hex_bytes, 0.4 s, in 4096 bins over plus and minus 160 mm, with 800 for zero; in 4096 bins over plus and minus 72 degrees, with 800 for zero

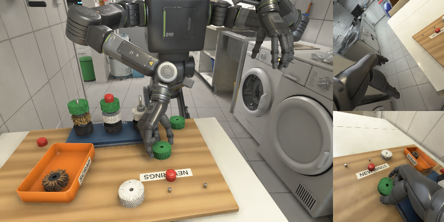R -13 381 449, 25 94 -23, -69 0 -73, 45, tips 15 6 124, 15 88 125, 6 44 74, -10 40 66, -21 39 59. L 317 161 621, 0 100 0, -20 0 98, 96, tips 15 12 123, 21 -106 124, 4 -106 125, -13 -107 122, -28 -104 102. Base. Camera 421, 0 49 87, 100 -1 0

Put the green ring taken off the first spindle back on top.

7F87FD80F800800800A6B8028638018007957FD80080080080D7FF80B800800800800800800800800800000800800800800800800800800800800800800800800800800800800
